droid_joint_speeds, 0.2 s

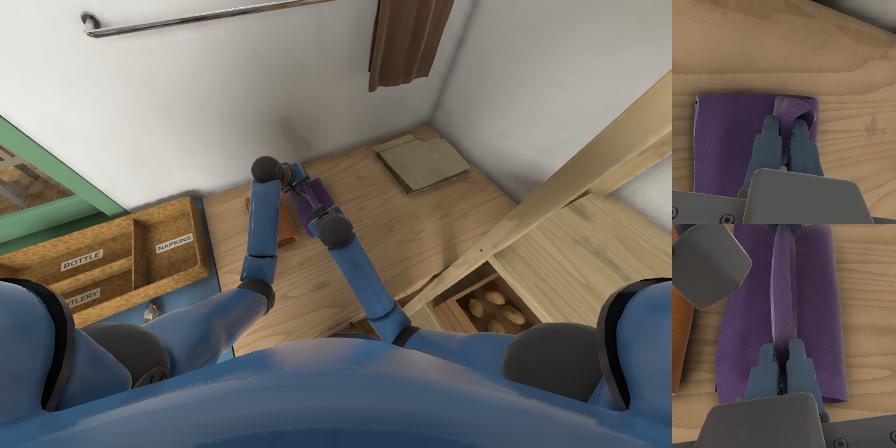R joints -38 6 121 -15 -84 -6, 507 45 864, 68 20 -70, 52 -81 28, 10. L joints -5 21 103 14 -88 33, 648 111 862, 55 -29 -79, 26 -83 49, 10. Torso joints 552. Base. Head 0 58. Camera 100 -1 1464, 53 0 -85, 0 -100 0

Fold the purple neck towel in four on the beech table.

[-0.18, -0.03, -0.11, -0.18, 0.12, 0.14, 0.94, 0.12, -0.11, 0.05, 0.09, 0.05, -0.10, 0.94, 0.000, 0.000, 0.000, 0.00, 0.00, 0.00]
